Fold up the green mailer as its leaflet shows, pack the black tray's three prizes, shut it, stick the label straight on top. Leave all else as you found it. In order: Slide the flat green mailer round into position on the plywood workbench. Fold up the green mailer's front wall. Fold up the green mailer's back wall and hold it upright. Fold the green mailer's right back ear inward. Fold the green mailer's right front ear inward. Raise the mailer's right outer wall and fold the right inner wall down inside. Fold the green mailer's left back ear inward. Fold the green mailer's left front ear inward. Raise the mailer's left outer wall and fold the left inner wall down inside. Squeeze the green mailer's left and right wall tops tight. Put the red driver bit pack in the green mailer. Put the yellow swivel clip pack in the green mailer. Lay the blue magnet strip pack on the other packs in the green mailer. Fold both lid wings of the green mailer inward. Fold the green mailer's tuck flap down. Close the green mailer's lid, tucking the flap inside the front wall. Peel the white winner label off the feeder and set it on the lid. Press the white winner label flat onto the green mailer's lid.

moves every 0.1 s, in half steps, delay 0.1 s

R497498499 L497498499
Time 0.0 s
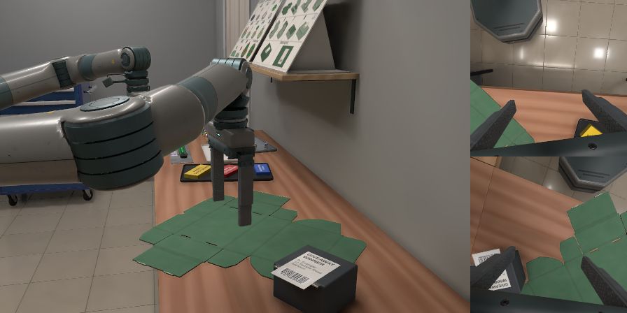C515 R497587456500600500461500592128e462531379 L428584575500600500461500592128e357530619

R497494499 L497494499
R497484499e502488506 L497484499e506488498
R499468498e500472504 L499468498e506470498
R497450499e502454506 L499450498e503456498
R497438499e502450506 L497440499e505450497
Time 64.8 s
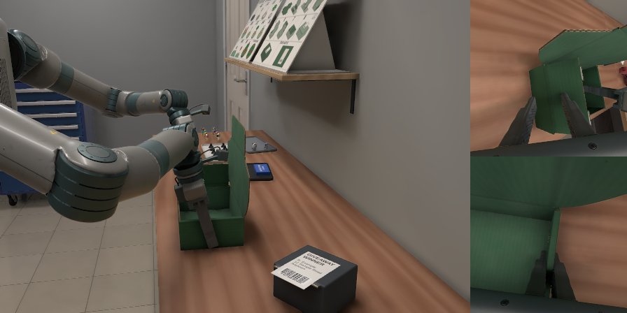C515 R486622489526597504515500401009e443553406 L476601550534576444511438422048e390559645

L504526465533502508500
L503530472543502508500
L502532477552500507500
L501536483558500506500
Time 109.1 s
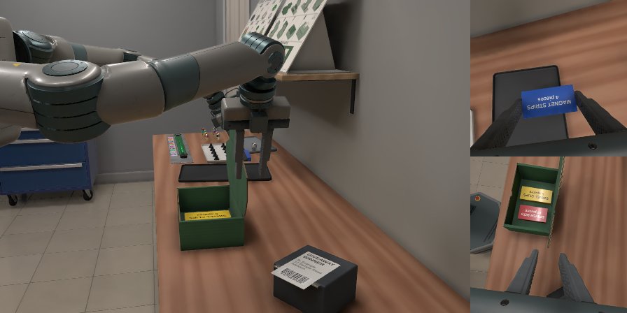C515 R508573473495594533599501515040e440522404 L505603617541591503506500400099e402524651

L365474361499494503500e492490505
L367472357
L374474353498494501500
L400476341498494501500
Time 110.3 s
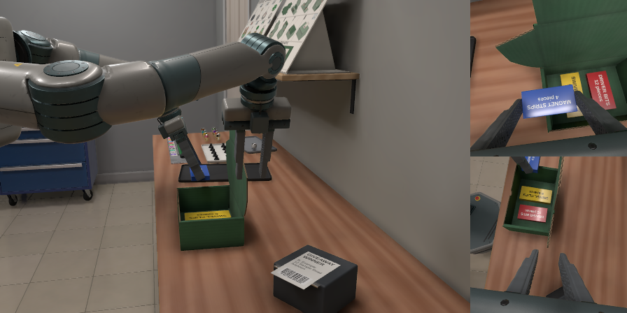C515 R508574473495594532599501515040e440522404 L476594540540591506515500401099e439540619

L529538380e556538382
L518532427
L509518461
hold
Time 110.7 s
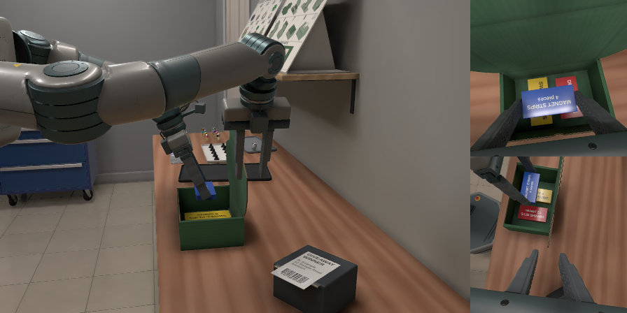C515 R508574473495594532599500515040e440522404 L481600518540592506515500401099e450547598

hold
hold
L497498499
hold
hold
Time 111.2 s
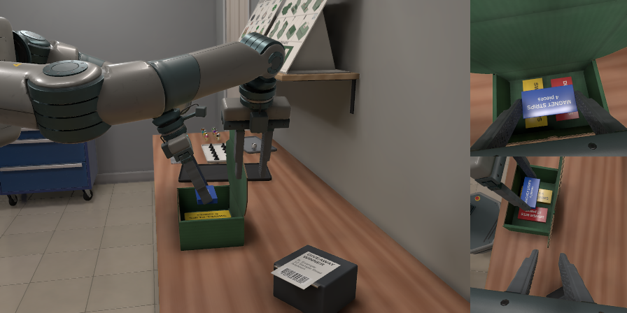C515 R508573473495594532599500515040e440522404 L481601517540591506515500401099e451547597

L498498501
hold
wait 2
L501524502
L504550502
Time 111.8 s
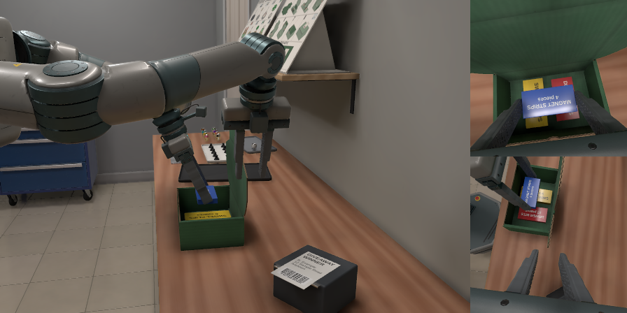C515 R508573473495594532599500515040e440522404 L481601517540591506515500401099e451547597

L507570503
L506574501
L503566501
L500554500
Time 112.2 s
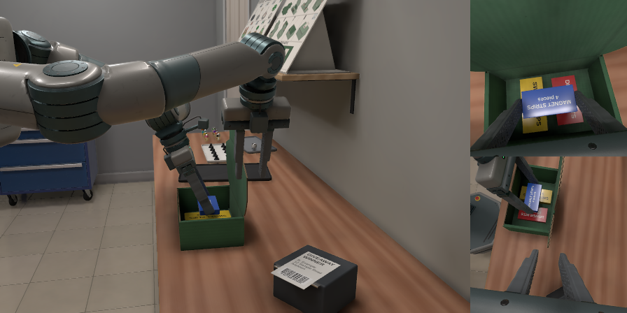C515 R508573473495594532599500515040e440522404 L482610517540591506515500401099e448552598

L499536498
L497520499
hold
L497502499502500499515
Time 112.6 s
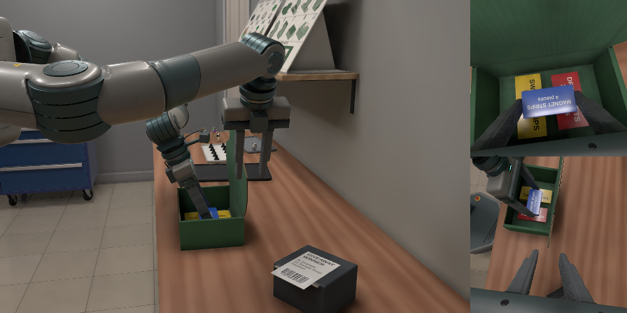C515 R508573473495594532599500515040e440522404 L483617517540591506515500401099e447556598

hold
hold
hold
hold
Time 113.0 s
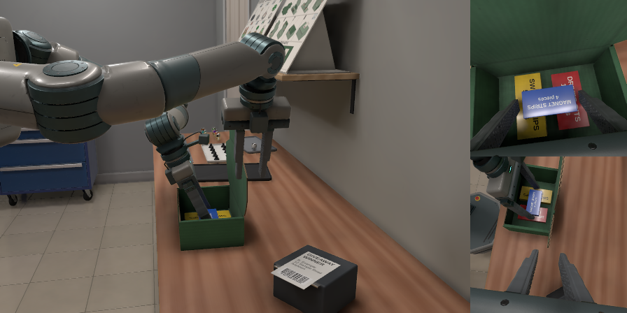C515 R508573473495594532599500515040e440522404 L483618517540591506515500401114e447556597

hold
L491472501e508482502
L485442502
L478406507500502500500
L474384514501506502500
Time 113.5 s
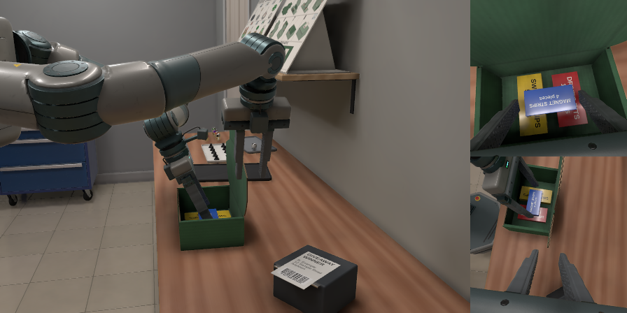C515 R508573473495594532599500515040e440522404 L482613518541591506515500401114e447554598

L474378533505528508500
L477386557511554514460
L484404583514576519460
L489422606516586521460
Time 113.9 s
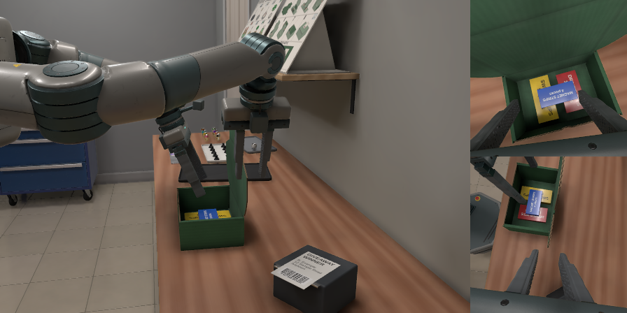C515 R508573473495594533599500515040e440522404 L478595523537593503497504400114e448544604

L494434617514590522500
L495440624515590524500e421420614
L495440624517592523460e423428598
L499440621516592521465e430438577
